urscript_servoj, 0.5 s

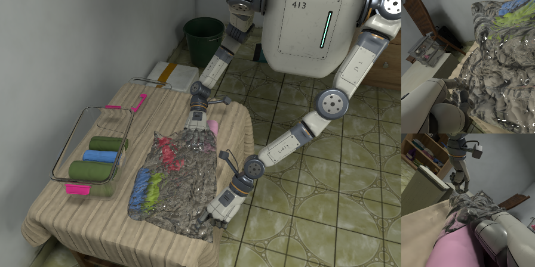R joints -43 6 23 81 -49 42 49, 207 -279 520, 47 8 -88, 86 19 48, 0, tips 64 96 79, 23 81 105, 4 84 111, -13 78 106, -31 68 91. L joints 41 -14 -88 28 6 -20 58, 466 -142 517, 10 -7 -99, -84 53 -12, 0, tips 33 -78 94, 29 -110 121, 5 -40 64, -10 -38 58, -22 -38 55. Torso joints 443. Camera 979 1 1458, -65 -23 -72, -31 95 -2
servoj([-0.7519, 0.1102, 0.4063, 1.4223, -0.8526, 0.7283, 0.8625]) # right
rq_move(255) # right
set_thumb([0.064, 0.096, 0.079]) # right
set_index([0.023, 0.081, 0.105]) # right
set_middle([0.004, 0.084, 0.111]) # right
set_ring([-0.013, 0.078, 0.106]) # right
set_little([-0.031, 0.068, 0.091]) # right
servoj([0.7144, -0.2506, -1.5272, 0.4823, 0.1038, -0.3531, 1.0177]) # left
rq_move(255) # left
set_thumb([0.033, -0.078, 0.094]) # left
set_index([0.029, -0.110, 0.121]) # left
set_middle([0.005, -0.040, 0.064]) # left
set_ring([-0.010, -0.038, 0.058]) # left
set_little([-0.022, -0.038, 0.055]) # left
set_torso([0.443])

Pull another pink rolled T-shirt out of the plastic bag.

servoj([-0.7842, 0.0976, 0.4273, 1.4119, -0.8313, 0.7720, 0.8319]) # right
set_thumb([0.065, 0.095, 0.080]) # right
set_index([0.024, 0.081, 0.105]) # right
set_middle([0.004, 0.085, 0.111]) # right
servoj([0.7184, -0.2648, -1.5382, 0.4541, 0.1571, -0.3541, 0.9753]) # left
set_thumb([0.033, -0.078, 0.095]) # left
set_index([0.029, -0.105, 0.122]) # left
set_ring([-0.010, -0.037, 0.059]) # left
set_little([-0.022, -0.037, 0.055]) # left
